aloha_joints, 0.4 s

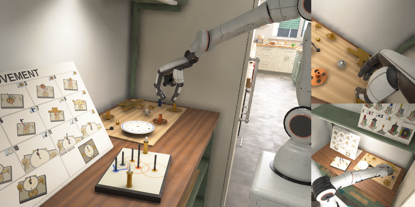R joints 21 0 115 16 36 -47, 613 -116 88, 1 0 -100, 100 -1 1, 31, tips 22 40 176, 34 92 178, 9 93 177, -14 57 94, -30 56 85. Torso joints 392. Camera 184 930 390, 40 -87 -29, -90 -44 7
[0.361, 0.002, 2.003, 0.276, 0.630, -0.812, 0.23, 0.022, 0.040, 0.176, 0.034, 0.092, 0.178, 0.009, 0.093, 0.177, -0.014, 0.057, 0.094, -0.030, 0.056, 0.085, 0.392]

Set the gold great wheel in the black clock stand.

[0.489, 0.018, 1.983, 0.361, 0.700, -1.018, 0.23, 0.022, 0.040, 0.176, 0.033, 0.093, 0.178, 0.009, 0.093, 0.177, -0.014, 0.058, 0.093, -0.030, 0.056, 0.084, 0.392]
